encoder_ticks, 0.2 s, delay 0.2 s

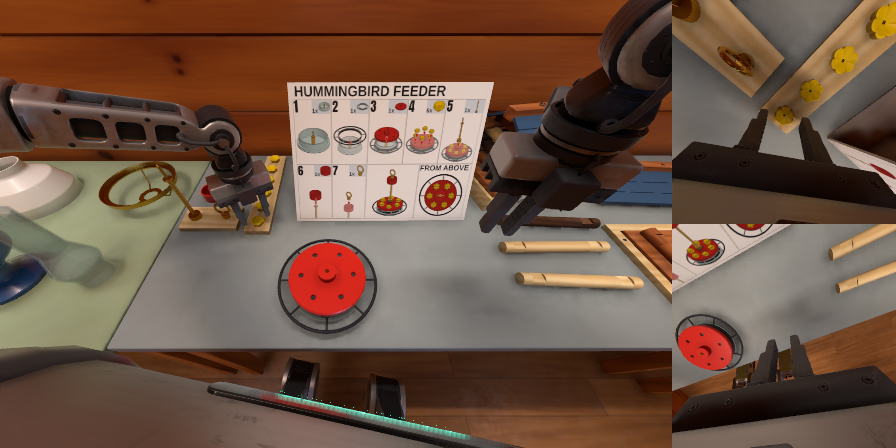R joints 117 52 -104 124 -72 87 -109, 345 -180 197, 0 0 -100, -1 -100 0, 19. L joints 100 55 -118 107 -90 70 -89, 420 257 45, 0 0 -100, 65 -76 0, 44. Torso joints 357. Base. Head 10 52. Camera 114 13 443, 61 10 -78, 17 -99 0
3376,2637,862,3464,1225,3037,802,19,3185,2670,709,3266,1024,2841,1038,44,357,0,0,2048,2158,2635

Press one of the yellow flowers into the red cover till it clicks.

3376,2637,862,3464,1225,3036,802,19,3161,2660,704,3253,1008,2819,1042,44,357,0,0,2048,2157,2634
